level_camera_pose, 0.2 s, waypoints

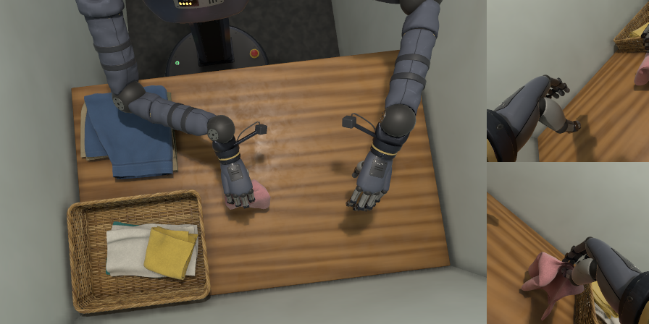R 12 1016 2, 13 90 -42, 27 -44 -85, 7, tips 14 39 123, 21 61 126, 4 62 126, -13 55 122, -28 56 109. L 292 931 18, -8 95 -30, 25 31 92, 69, tips 15 -5 124, 21 -89 125, 4 -89 125, -13 -89 122, -28 -91 109. Base. Camera 1169, 0 100 10, 100 0 0
R503754250513590458527456415007t500500500i500500500m500500500r500500500l500500500 L573733255492595470525531592069t500500500i500500500m500500500r500500500l500500500 B500500500

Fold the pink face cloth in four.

R506764245516587453527450417000t503512495i499490496m501495497r500499500l500501500 L573733255492595469524532592069
